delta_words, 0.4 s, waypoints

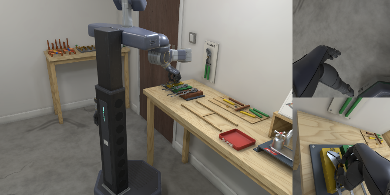R 225 715 1886, 5 100 0, 98 -5 -21, 3, tips 17 34 106, 18 59 108, 7 45 62, -10 42 56, -22 42 51. L -377 1116 1925, 26 88 -40, 49 -48 -73, 96, tips 15 12 123, 21 -106 124, 4 -106 125, -13 -107 122, -28 -104 102. Base. Camera 1612, 0 41 91, 100 0 0

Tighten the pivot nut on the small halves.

R left 1 down 1 near 2 cw 18 tipleft 1 open 2t500498500i500502500m500499500r500500501l501500500 L right 0 B500500500
